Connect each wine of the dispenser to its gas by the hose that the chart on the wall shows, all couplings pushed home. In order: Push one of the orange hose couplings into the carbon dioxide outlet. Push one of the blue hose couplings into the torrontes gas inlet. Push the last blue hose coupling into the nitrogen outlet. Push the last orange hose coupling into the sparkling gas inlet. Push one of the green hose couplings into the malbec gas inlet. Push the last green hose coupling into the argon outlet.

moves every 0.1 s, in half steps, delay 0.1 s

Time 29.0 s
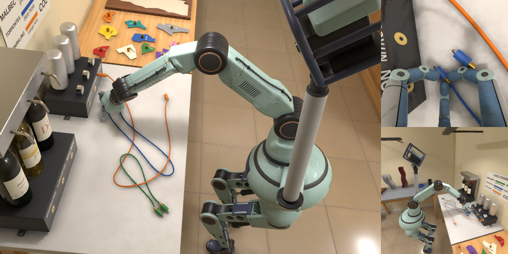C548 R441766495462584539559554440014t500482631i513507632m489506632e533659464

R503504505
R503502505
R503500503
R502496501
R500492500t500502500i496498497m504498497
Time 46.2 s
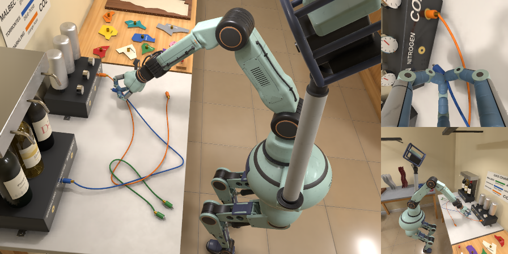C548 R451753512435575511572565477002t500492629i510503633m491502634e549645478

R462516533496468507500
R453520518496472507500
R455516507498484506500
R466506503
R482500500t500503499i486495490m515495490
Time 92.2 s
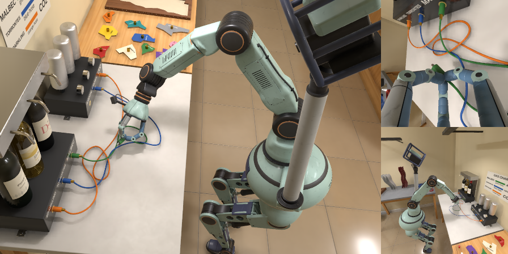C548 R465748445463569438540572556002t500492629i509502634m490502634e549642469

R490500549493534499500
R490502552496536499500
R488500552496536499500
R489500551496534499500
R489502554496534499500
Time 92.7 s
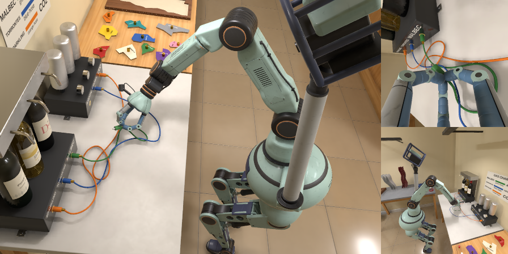C548 R462748461443566451558575533002t500492629i509502634m490502634e552640473

R489500556496536499500
R487500557497536497500
R485500558497536497500
R486500561497536497500
R484502562497536497500
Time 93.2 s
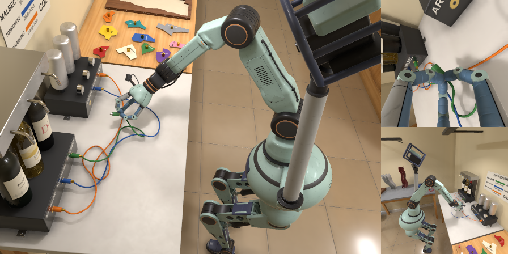C548 R458748478431565470566574508002t500492629i509502634m490502634e553640475

R477506564496536499500
R461518556496534499500
R444532545494530498500
R438536527496522499500
R443530509497514500500
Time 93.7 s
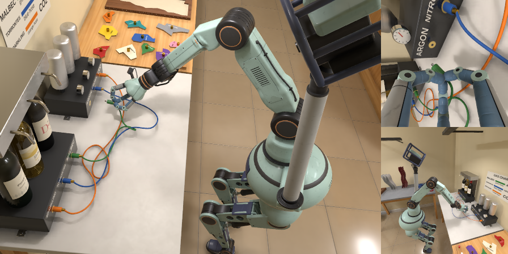C548 R449753492426566487567573485002t500492629i509502634m490502634e548645477

R452518501
R466508500
R482502500
hold
hold
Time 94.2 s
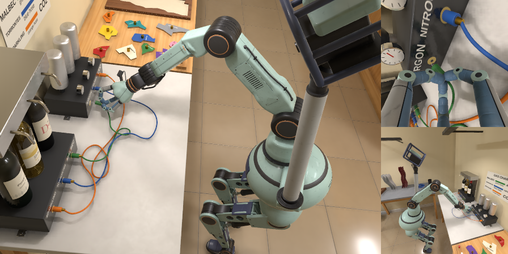C548 R438757494425566491566572480002t500492629i509502634m490502634e542653478

R498500499498494493500
R500500500499490486500
R500502503500488482500
R500502503500488482500
R497502503500492487500
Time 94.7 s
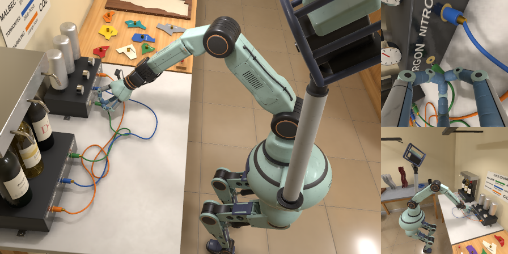C548 R438757494432572486573566484002t500492629i509502634m490502634e541653478

R496500502
R497500500
hold
hold
hold
R497498503
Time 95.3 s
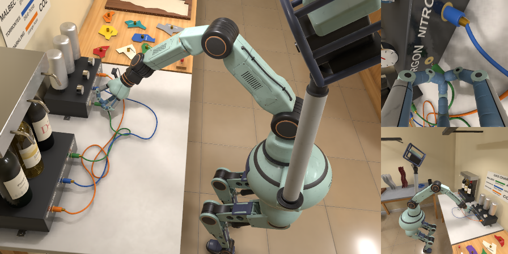C548 R437758494436575484577562486002t500492629i509502634m490502634e540655479

R493494505500502500500
R492496504
R493498502
R493500502
R492500501
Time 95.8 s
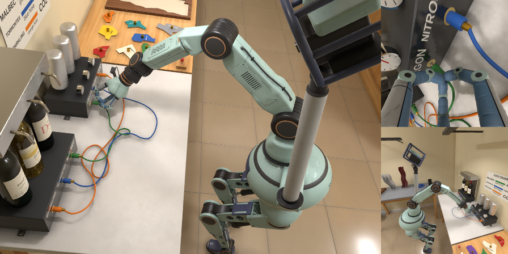C548 R436757495436575484577562486002t500492629i509502634m490502634e540655479

R493500499
R496500499
hold
hold
R497500500
R503500500
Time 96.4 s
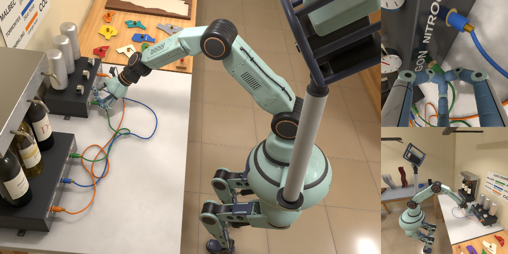C548 R435757495436575484577562486002t500492629i509503634m490502634e539656479

R506500499
R508500499t500503499i487495490m513496491
R513500500
R513500500
R508500499
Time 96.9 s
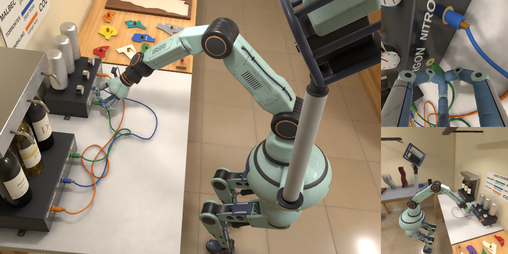C548 R437757495436575484577562486002t500492629i509503634m490502634e540655479

Rt500502500i488496492m512497492
hold
hold
R494500501501496498500
R489502501500494497500
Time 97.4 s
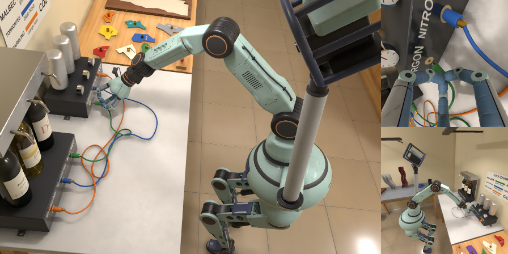C548 R438757494436575484577562486002t500492630i509503635m490503634e541654479

R487502500
R489500501
R493500499
R493500499
R493500499
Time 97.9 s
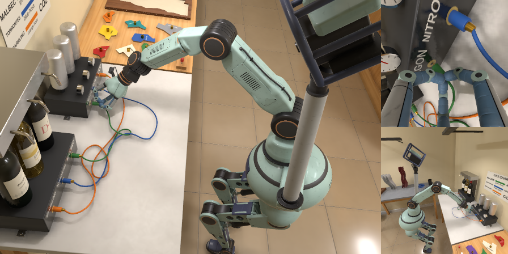C548 R435757494437576483578561488002t500492630i509503635m490503634e539657479

R494500501
Rt500502499i487494490m513495491
Rt500503498i486494489m514495490
Rt500504498i485493488m515494489
hold
R496500499500500503500
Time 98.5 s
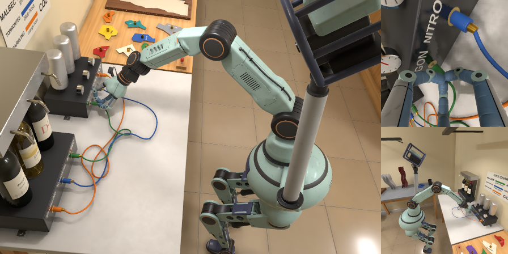C548 R435757494438576483578561488002t500493630i509503635m490503634e539657480

R493500499499504507500
R493500499501506511500
R493498499501508514500
R494498501500510513500
hold
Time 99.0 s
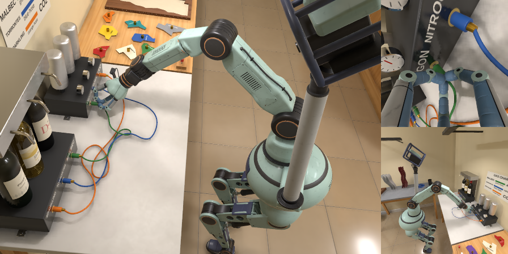C548 R434757494431571486572567484002t500493630i509504635m490504634e539656479

R496500502500502503500
hold
hold
R493500499
hold
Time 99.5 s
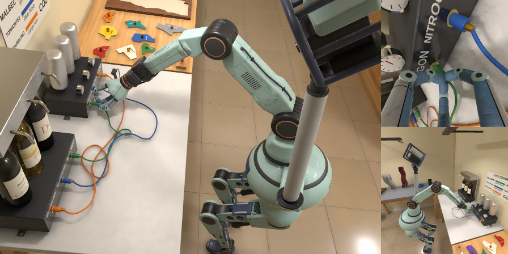C548 R434757494429570487571569483002t500493630i509503635m490504634e540656479

R490498499
R486498501
R483498502
R482500500
R482500500
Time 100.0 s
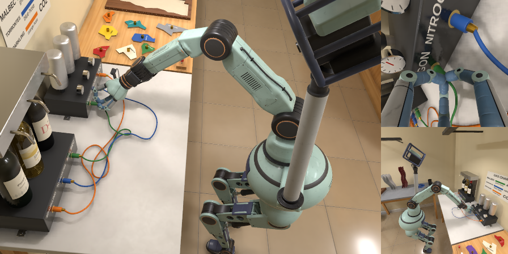C548 R433757494429570487571569483002t500494629i509505634m490505634e539656479

R482500500
hold
hold
Ri485492489
R493500499t500499500i490495492m510495492
R494500501t500492502i500500496m501501496
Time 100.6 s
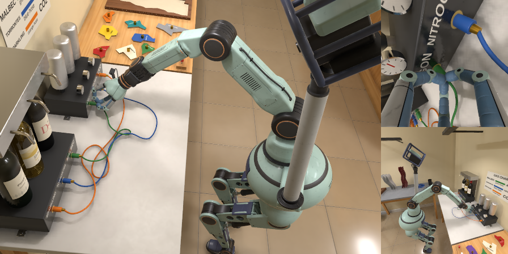C548 R432757494429570487571569483002t500494629i509505634m490504634e539657479

R497500500t500488503i507504498m494505498
R500500500t500488503i508505499m493505499
R504500498t500490503i508505500m493505500
Rt500497501i504503500m497502500
Ri501501500m499501500
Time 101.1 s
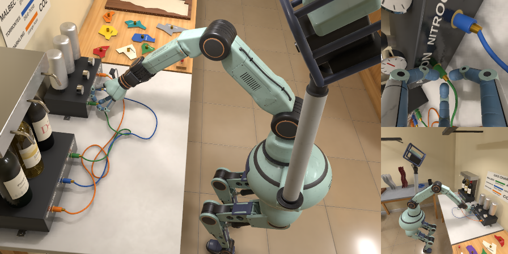C548 R432757494429569487570569483022t500480633i517509632m483509632e539656479

hold
hold
R510490501t500491500i507504500m493504500
R523478501
R534466500
R542458496
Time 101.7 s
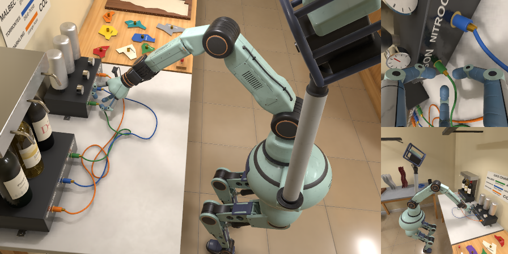C548 R436754494429569487570569483036t500473633i522513632m478513632e541654478

R555448497504500498500
R566442495507500498500
R569438495
R568436497501498498500
R564436496498498499500
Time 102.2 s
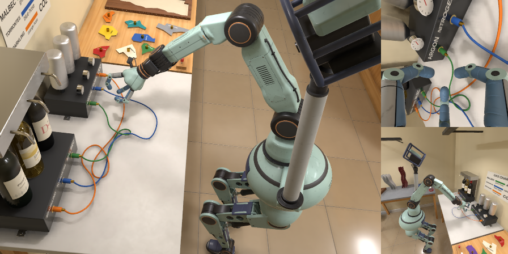C548 R454736493429570490570569485040t500472633i524514632m476514632e559635473

R558442496496500499500
R545454499496500499500
R535464498496500499500
R518480500
R506494499
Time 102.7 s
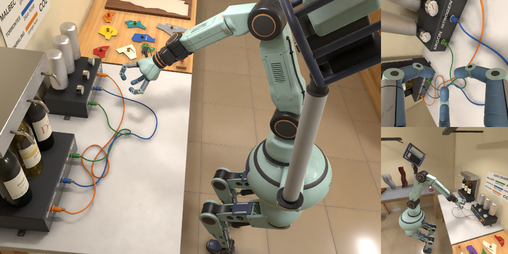C548 R465725493429569488570569483040t500472633i524514632m476514632e570627469

hold
hold
hold
hold
hold
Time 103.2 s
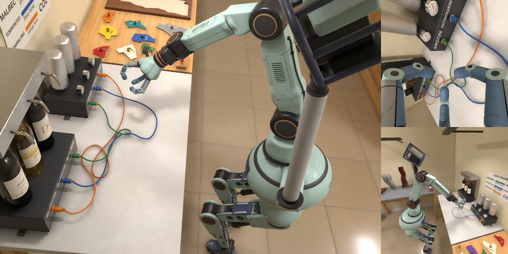C548 R465725493429569488570569483040t500472633i524514632m476514632e571627469

hold
hold
hold
hold
